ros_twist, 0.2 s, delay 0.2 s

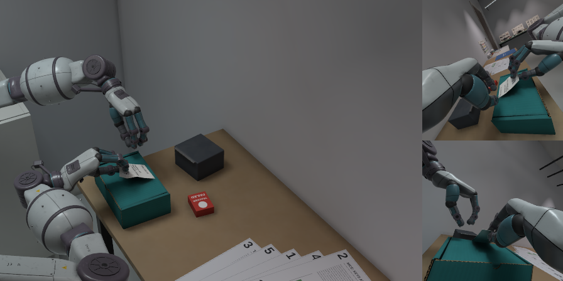R 755 -2 129, 87 -3 -50, 46 -32 83, 0, tips 22 51 152, 30 66 154, 6 73 153. L 835 72 145, -2 -41 -91, -24 89 -39, 15, tips 22 -40 153, 30 -75 155, 6 -76 154. Base. Camera 242 -1318 1235, 43 68 -59, 85 -53 0

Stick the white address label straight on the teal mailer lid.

right_twist: {linear: {x: -0.019, y: 0.001, z: -0.045}, angular: {x: 0.02, y: 0.17, z: 0.00}}
right_gripper: {position: 0.000}
right_thumb: {thumb_x: 0.000, thumb_y: 0.000, thumb_z: 0.000}
right_index: {index_x: 0.000, index_y: 0.000, index_z: 0.000}
right_middle: {middle_x: 0.000, middle_y: 0.000, middle_z: 0.000}
left_twist: {linear: {x: -0.006, y: -0.146, z: -0.047}, angular: {x: 0.01, y: 0.02, z: 0.04}}
left_gripper: {position: 0.015}
left_thumb: {thumb_x: 0.000, thumb_y: 0.000, thumb_z: 0.000}
left_index: {index_x: 0.000, index_y: 0.000, index_z: 0.000}
left_middle: {middle_x: 0.000, middle_y: 0.000, middle_z: 0.000}
cmd_vel: {linear: {x: 0.000, y: 0.000}, angular: {z: 0.00}}
